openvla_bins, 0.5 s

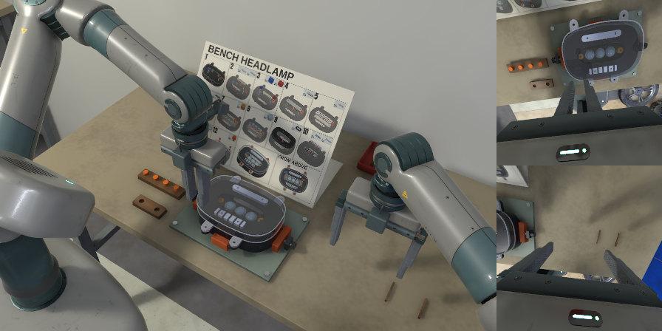R 235 174 864, -2 71 70, 85 39 -37, 128. L -111 68 962, -1 72 69, 84 38 -38, 23. Camera 840, 2 -72 -70

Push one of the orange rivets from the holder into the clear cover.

128 128 128 128 128 128 254 68 92 185 128 128 128 46
